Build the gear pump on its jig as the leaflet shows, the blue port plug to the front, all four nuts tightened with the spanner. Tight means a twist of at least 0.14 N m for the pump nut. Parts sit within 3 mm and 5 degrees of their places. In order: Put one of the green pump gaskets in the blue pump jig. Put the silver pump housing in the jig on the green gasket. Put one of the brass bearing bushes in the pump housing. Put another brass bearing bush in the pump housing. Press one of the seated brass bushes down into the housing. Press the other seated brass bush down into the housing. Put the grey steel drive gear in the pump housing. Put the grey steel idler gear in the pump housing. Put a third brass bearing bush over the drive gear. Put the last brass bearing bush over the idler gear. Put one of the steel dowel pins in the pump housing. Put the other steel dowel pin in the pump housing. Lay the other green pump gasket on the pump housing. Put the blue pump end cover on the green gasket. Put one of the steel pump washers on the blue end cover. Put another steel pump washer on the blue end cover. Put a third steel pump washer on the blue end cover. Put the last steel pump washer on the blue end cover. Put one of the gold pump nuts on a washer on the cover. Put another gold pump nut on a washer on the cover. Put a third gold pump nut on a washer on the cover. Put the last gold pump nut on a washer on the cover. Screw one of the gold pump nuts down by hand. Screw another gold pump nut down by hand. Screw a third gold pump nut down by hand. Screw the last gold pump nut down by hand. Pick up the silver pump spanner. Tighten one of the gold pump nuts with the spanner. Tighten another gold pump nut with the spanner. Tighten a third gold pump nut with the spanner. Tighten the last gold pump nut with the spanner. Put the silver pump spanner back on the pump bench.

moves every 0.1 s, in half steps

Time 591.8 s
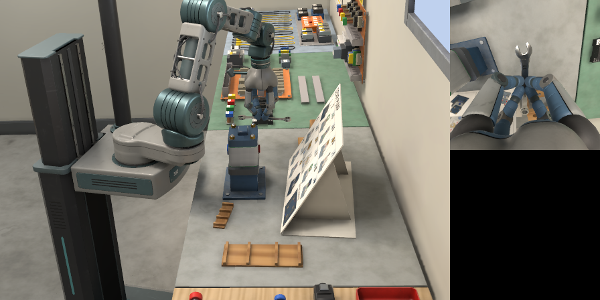C526 R519690697501600501587499549009t500485658i513500659m500513658r486500659e480596646

R511438399498528501500
R513446394498528501500
R514452392498528501500
R514456390498530501500
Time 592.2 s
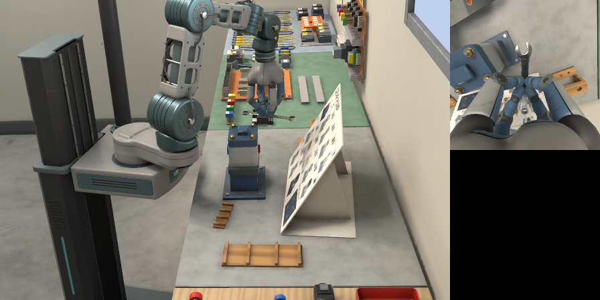C526 R521678674500600500595500530009t500485658i513500659m500513658r486500659e472591629

R512460390498530501500
R513466388500528500500
R514472385500526500500
R513478383498526501500
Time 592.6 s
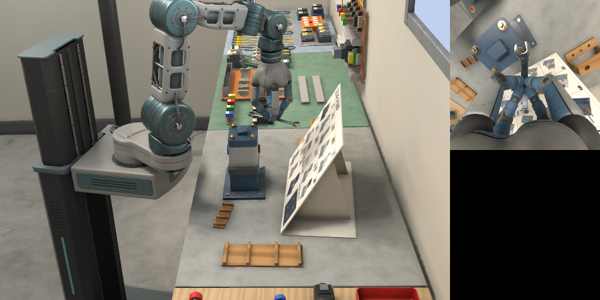C526 R524672650500600501600500509009t500485658i512500659m500513658r487500658e463589617

R512486386498524501500
R512498390500522500500
R511510399500518500500
R510524426498514501500
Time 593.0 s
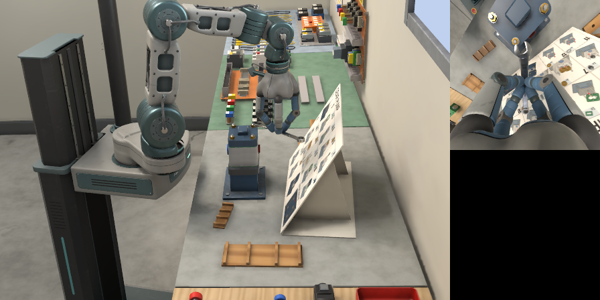C526 R527672627500600501600500494009t500485658i512500659m500513658r487500658e459589610

R504534455498510501500e505506487
R496534485
R485526504499502498500
R482516514
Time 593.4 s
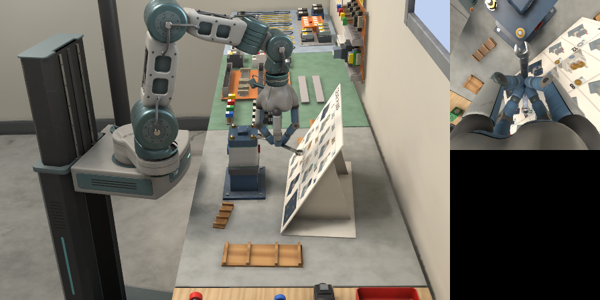C526 R525679624500600500600500490009t500485658i512500659m500513658r487500658e459590608

R484508513
R490502507
hold
hold
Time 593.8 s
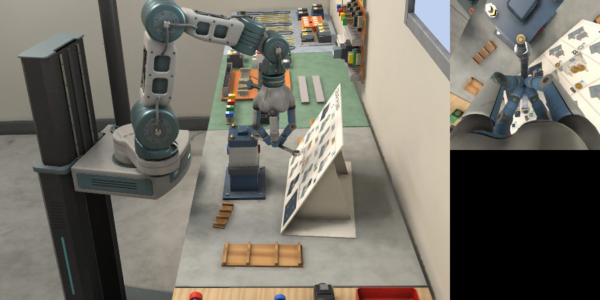C526 R524679626501600500599499490009t500485658i512500659m500513658r487500658e457589608

hold
R499500503501498502500
R500502504
R502502506499496503500
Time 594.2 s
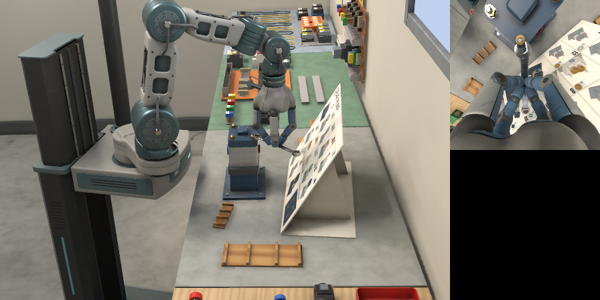C526 R524680626500600500600500490009t500485658i512500659m500513658r487500658e458589609

R500500504
R497500503
R493500505
R492498506
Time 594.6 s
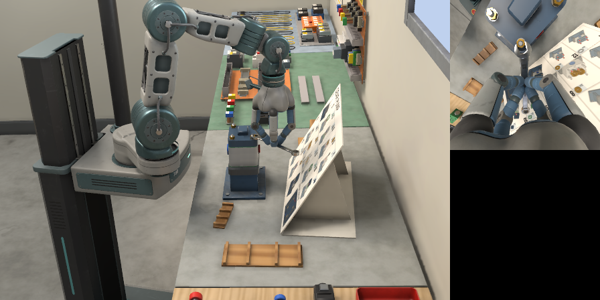C526 R523680627499600500600501492009t500485658i512500659m500513658r487500658e458589609

R492498506
R492500506
R493500505
R493500505
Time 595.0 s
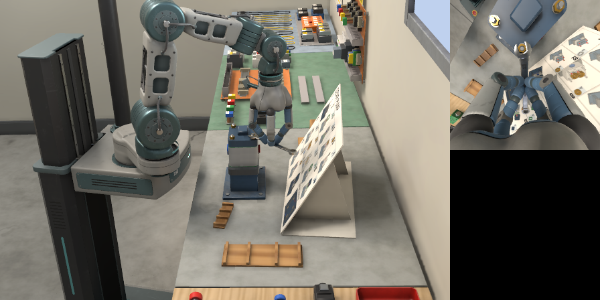C526 R521680628499600500600501492009t500485658i512500659m500513658r487500658e457589609

R495500504
R495500504
hold
hold
R488498497501518502500
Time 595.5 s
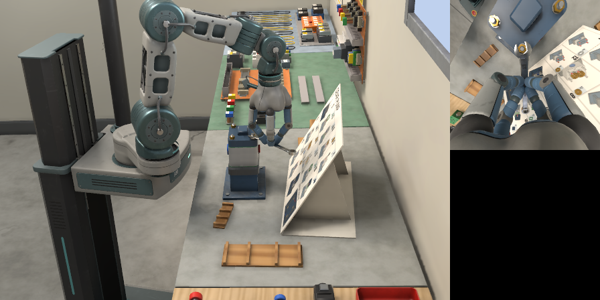C526 R521680628500600500599500490009t500485658i512500659m500513658r487500658e457589609

R478498490501536502500
R471498488500544500500
R471500488500544500500
R471500493501544502500
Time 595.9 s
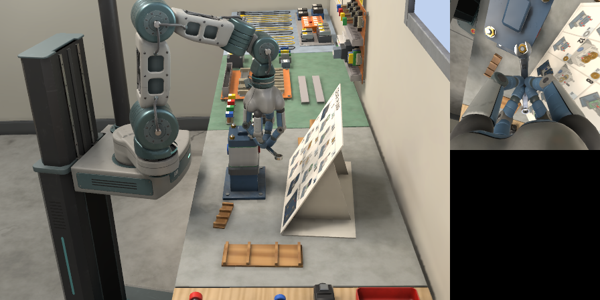C526 R516680625500600500591500458009t500485658i512500659m500513658r487500658e452588607

R469498494501544502500
R468498496501544502500
R470498500501544502500
R470500502501544502500
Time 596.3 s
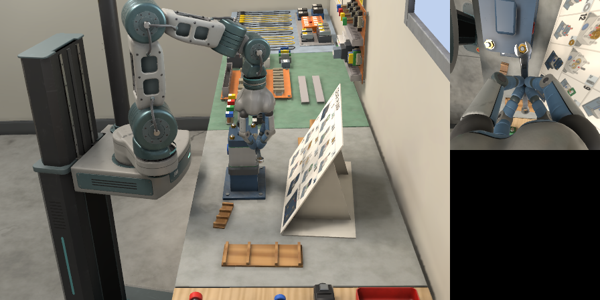C526 R510680623500600500572500430009t500485658i512500659m500513658r487500658e446588605

R471500504500540500500
R480498504500524500500
hold
hold
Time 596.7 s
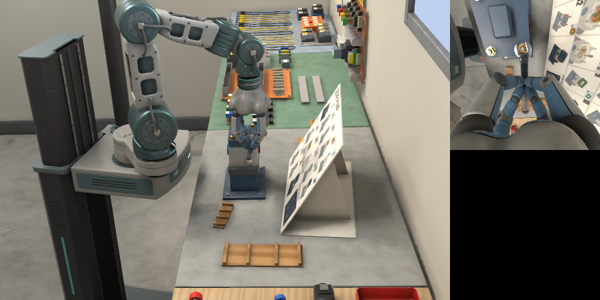C526 R507680623500600499560500420009t500485658i512500659m500513658r487500658e443588604

hold
R485500506501518502500
R473500509501538502500
R468498512502546499500
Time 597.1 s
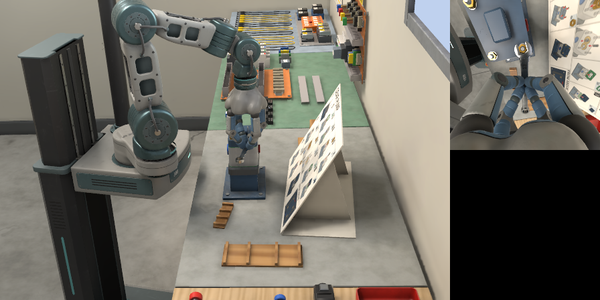C526 R504680624500600500543500410008t500485658i512500659m500513658r487500658e441588604

R469498513500546500500
R472500516500546500500
R473500518501546502500
R474498520501548502500
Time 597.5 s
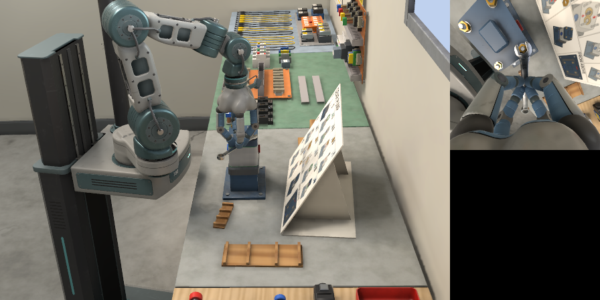C526 R498680627500600500509500400008t500485658i512500659m500513658r487500658e436589601

R475500524500548500500
R478500525500546500500
R480498524503542501500
R487498516501526502500e500496496
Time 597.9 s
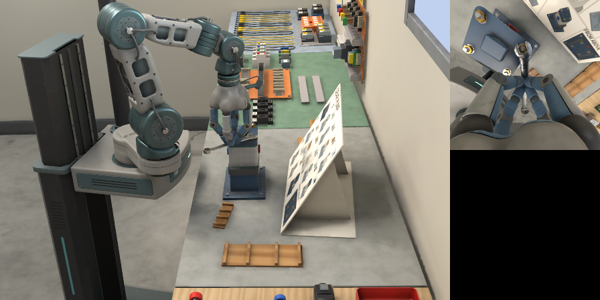C526 R494679631500600500476500403008t500486658i512500659m500513658r487500658e434590599

R494500507500508500500e503494503
hold
hold
hold
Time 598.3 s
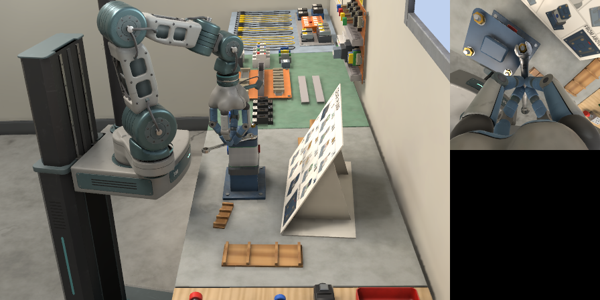C526 R494680631500600499474499404008t500486658i512500659m500513658r487500658e435589599

R498498494501492502500
R491498484503488501500
R485498476500488500500
R482498473500488500500
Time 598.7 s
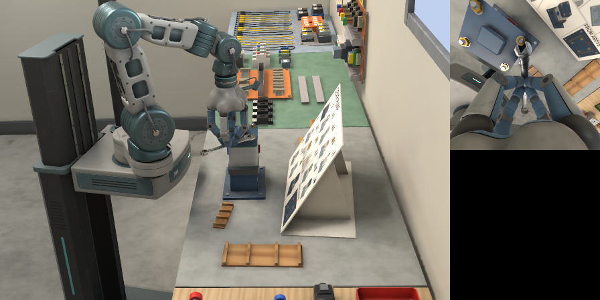C526 R492679628500600500480500402009t500485658i512500659m500513658r487500658e432589599

R496498471500476500500
R514498468500460500500
R532500469500448500500
R542500471500440500500
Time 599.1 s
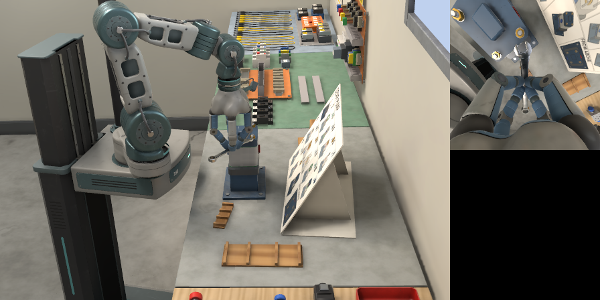C526 R496679621500600500511500401009t500485658i512500659m500513658r487500658e431589600

R548500475500436500500
R550500481500436500500
R549500488500436500500
R548500495500440500500
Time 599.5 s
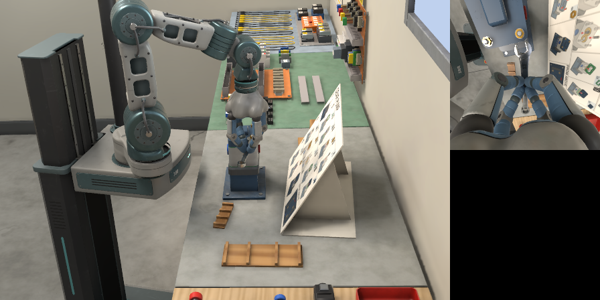C526 R506679617499600500555501416009t500485658i512500659m500513658r487500658e440588603

R541500500500450500500
R532500504499460498500
R515500511499476498500
R504500514500490500500
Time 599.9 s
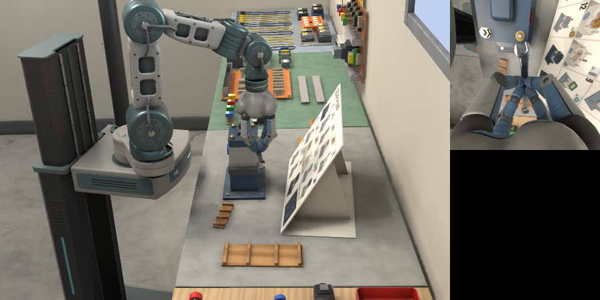C526 R512679619499600500574501433009t500485658i512500659m500513658r487500658e446588605

R499500509500496500500
R500500504
hold
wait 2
R497500499500502500500
